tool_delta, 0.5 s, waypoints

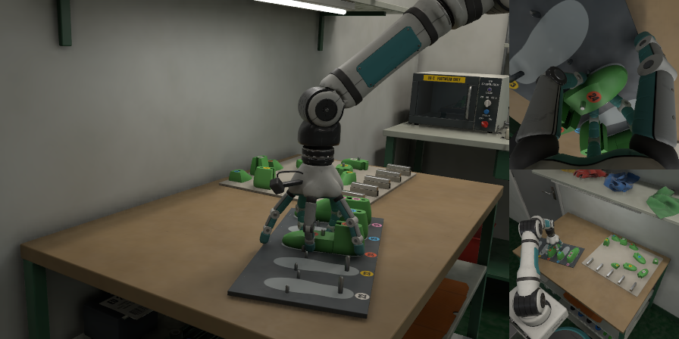R 124 359 946, 1 100 -1, 28 1 96, 51, tips 0 -32 147, 89 -29 145, 20 28 146, -20 28 147, -89 -29 145. Base. Camera 385, 1 23 97, 100 -3 0

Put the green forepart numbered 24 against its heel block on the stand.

R500499499500500500502t500499500i501500500m500501500r499501500l500500500 B500500500
